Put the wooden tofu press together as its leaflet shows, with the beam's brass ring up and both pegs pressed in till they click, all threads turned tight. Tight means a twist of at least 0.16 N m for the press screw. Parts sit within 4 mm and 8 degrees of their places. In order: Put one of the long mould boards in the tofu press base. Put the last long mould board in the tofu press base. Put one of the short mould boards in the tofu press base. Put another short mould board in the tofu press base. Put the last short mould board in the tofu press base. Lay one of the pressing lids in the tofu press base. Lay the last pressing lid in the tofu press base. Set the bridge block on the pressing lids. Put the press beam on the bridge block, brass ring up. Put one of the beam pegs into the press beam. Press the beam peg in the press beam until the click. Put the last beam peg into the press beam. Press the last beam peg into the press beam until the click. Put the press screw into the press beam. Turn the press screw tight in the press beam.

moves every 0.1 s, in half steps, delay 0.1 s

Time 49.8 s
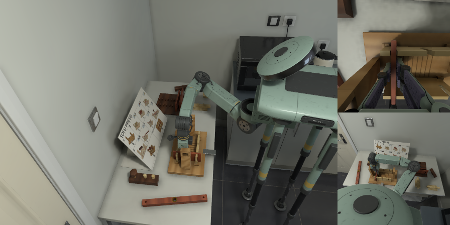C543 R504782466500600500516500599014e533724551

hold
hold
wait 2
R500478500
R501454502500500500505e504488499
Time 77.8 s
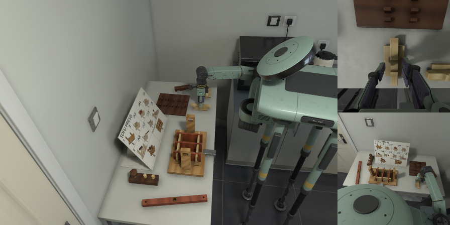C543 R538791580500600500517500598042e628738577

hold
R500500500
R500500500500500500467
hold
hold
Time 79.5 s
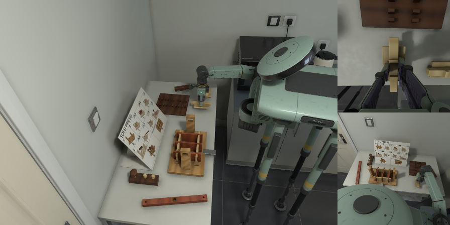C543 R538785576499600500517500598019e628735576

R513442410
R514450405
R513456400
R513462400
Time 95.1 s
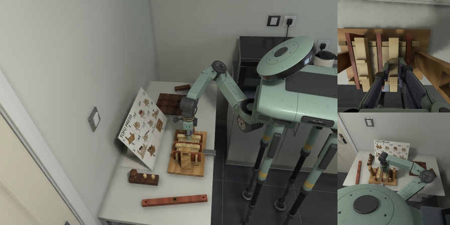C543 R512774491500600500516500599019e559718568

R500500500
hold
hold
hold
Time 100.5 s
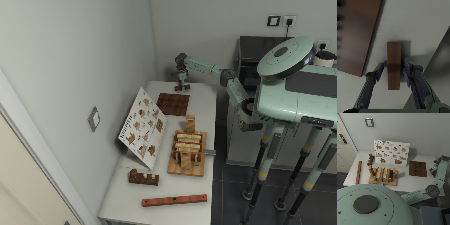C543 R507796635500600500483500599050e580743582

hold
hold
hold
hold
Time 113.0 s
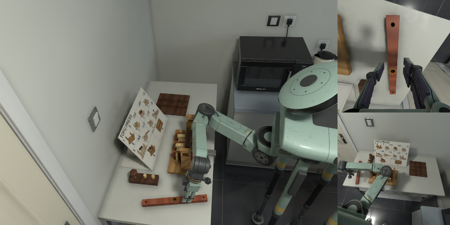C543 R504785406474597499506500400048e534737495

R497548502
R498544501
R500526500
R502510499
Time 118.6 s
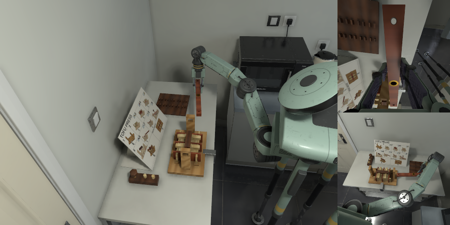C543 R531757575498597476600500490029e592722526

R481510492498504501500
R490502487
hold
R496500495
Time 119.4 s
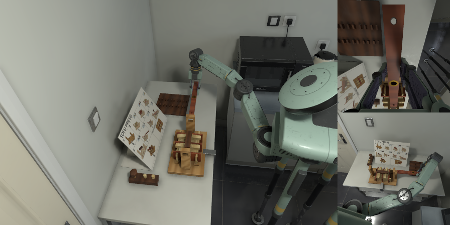C543 R527760574495597475599500483029e590724526

R497498490
R497498490
R497498490
R498498491
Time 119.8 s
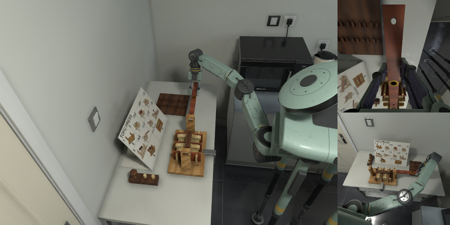C543 R526760572495597475599500483029e591723527

hold
R500498497
hold
hold
hold
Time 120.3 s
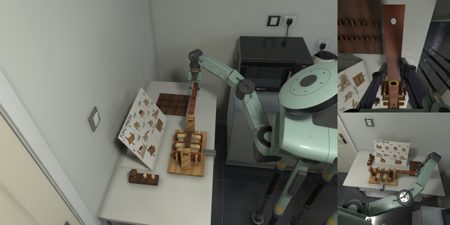C543 R526760571495597475599500483029e592723527

R499498498
R496498495
R497498492
R500500493
R500500493
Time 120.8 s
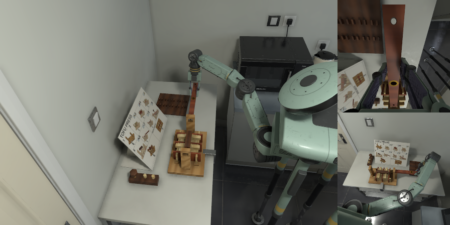C543 R525760570496597475599500483029e593723527

R498498491
hold
hold
hold
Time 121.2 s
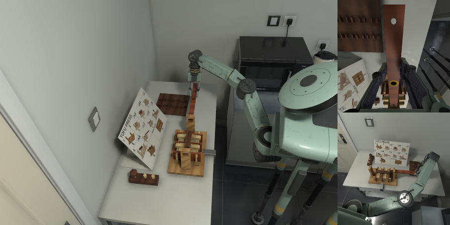C543 R525760569495597475599500483029e594723527

hold
R496500478
R493500453
R489498436
R487500422497500500500
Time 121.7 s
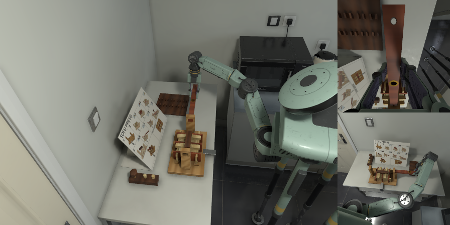C543 R524760564495597475599500483029e597722527

R485500416
R485500416
R486498418
R485500416
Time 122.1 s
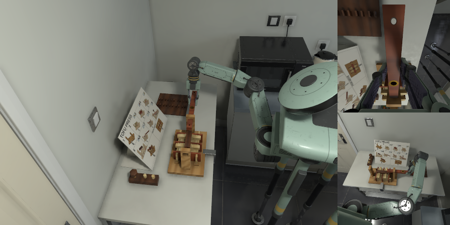C543 R522760547496597475599500483029e605720527

R485500424
R488498437
R492498456
R497498472
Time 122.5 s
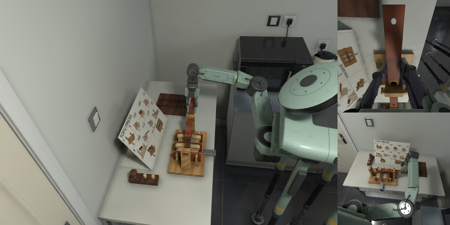C543 R518760530496597475599500483029e608718526

R498500487
R498500494
hold
R499498498
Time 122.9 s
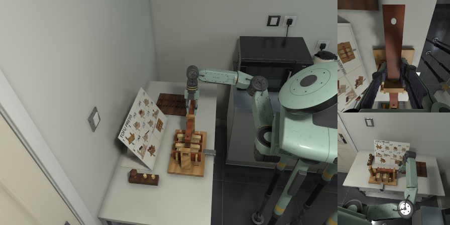C543 R518760527496597474599500483029e608718526

hold
hold
R500500500500500500519
hold
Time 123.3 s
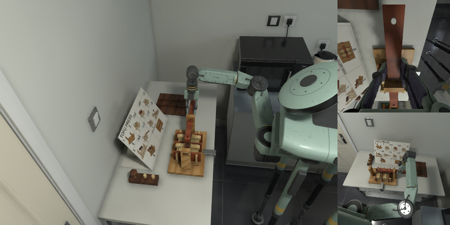C543 R518760527496597474599500483029e608718526

hold
hold
hold
hold
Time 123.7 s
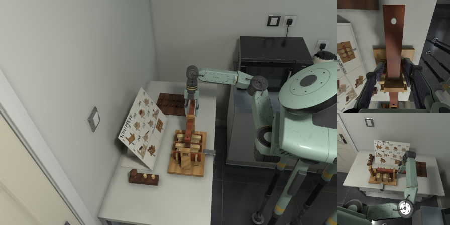C543 R518760527496597474599500483048e608718526

hold
hold
hold
hold
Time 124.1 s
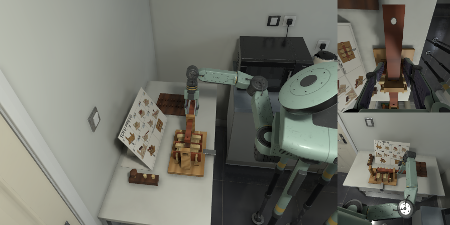C543 R518760527496597474599500483048e608718526

hold
R500480500
R502456499
R508434487504500499500
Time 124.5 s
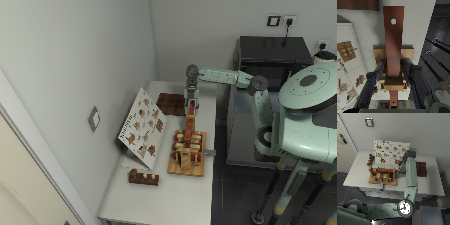C543 R518757527496596474599500483048e608717525

R513428470509500498500e503472488
R513442443512500499500e506490495
R507460420513500498500e498502501
R489468408514500495500e478488494
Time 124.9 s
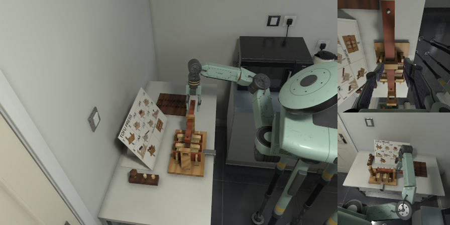C543 R521744518496598481599501483048e608712523

R469474408512500496500
R462494416512500496500e454470485
R467520425513500498500e449500498
R477558450513500498500e463524510
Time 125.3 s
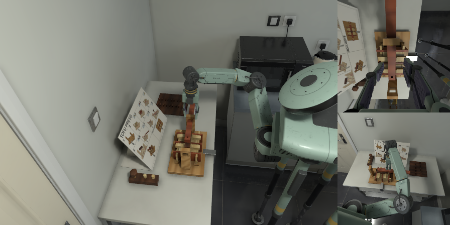C543 R515740499499600492599500483048e601707520

R487586472512498499500
R494584489509498498500
R499564496
R499536498
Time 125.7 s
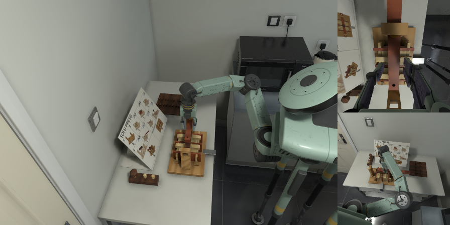C543 R512757493500600500599500484048e596712522

hold
hold
R501498502500500500470
R501500502
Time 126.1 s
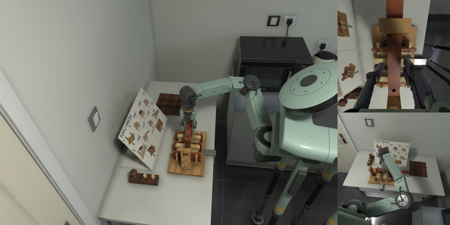C543 R512760493500600500599500484048e596713523

hold
hold
hold
hold
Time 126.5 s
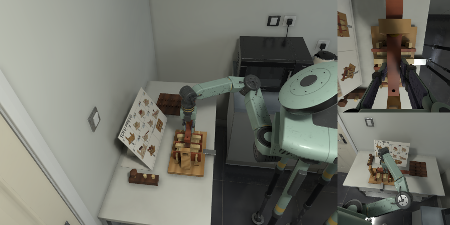C543 R512760493500600500599500484030e596713523

hold
hold
hold
hold
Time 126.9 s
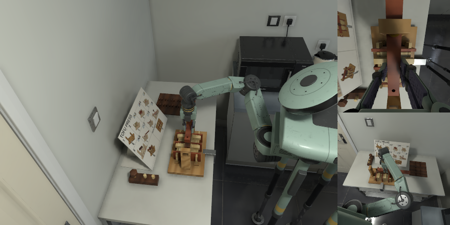C543 R512760493500600500599500484029e596713523

R497500480
R493500458
R490500443e470502497
R489498441500498500500e460520503
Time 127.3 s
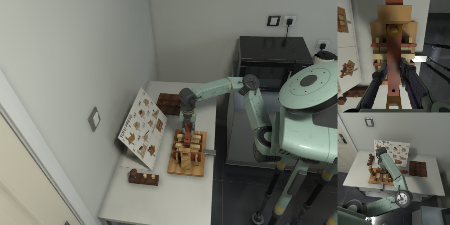C543 R511760487500600500599500484029e594712523

R490498450e464518502
R494500462e475504496
R496498475e485496496
R498498487
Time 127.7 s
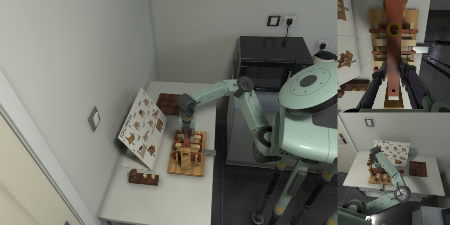C543 R510760477500600500599500484029e587715522

hold
R499500498
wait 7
R500498497
R501498494
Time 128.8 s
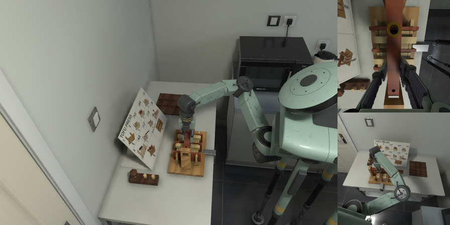C543 R509760476500600499599500484029e586714522

R500498493
R498500491
R498500491
R498498491
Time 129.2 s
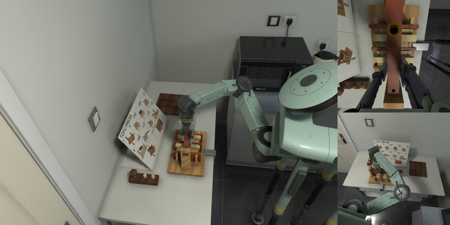C543 R509760474500600500599500484029e585714522

R499498496
hold
hold
R497500482
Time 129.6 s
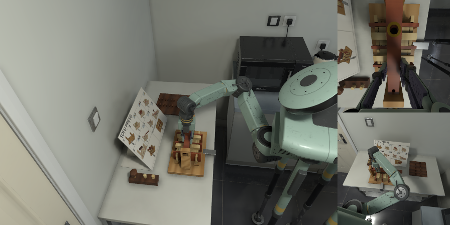C543 R509760473500600500599500484029e584714521

R492500463
R492500456
R492500456
R494498469
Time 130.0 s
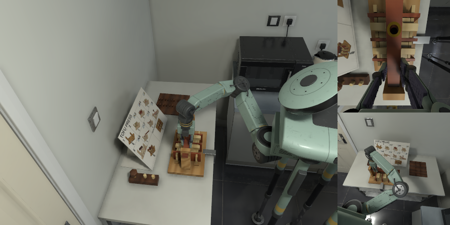C543 R508760466500600500599499484029e580712519

R497498480
hold
hold
hold
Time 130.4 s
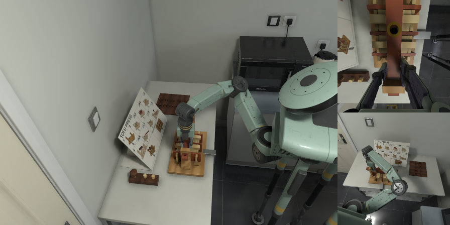C543 R507760462500600500599500484029e578711518

R500500500500500500516
hold
hold
hold
hold
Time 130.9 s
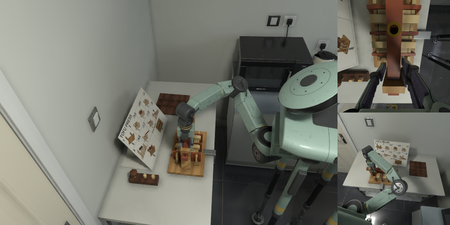C543 R507760462500600499599500484042e578711518

hold
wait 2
R500478500500500500488
R500452500500496500500
R495428496500480500500e490486487
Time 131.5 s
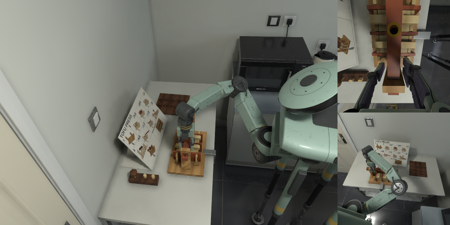C543 R507758462500600500599500484045e578710517

R487420490500462500500e472490483
R467426472500452500500
R445448456500450500500
R429486445501446502500
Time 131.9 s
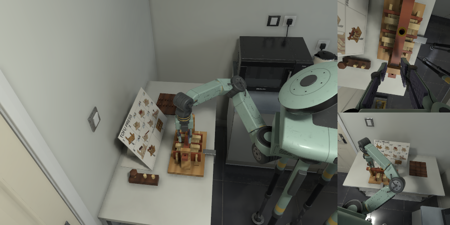C543 R504742459500600499600500508033e572707513

R424526445501448502500
R422548449500446500500
R422558459501448502500
R418564471501448502500
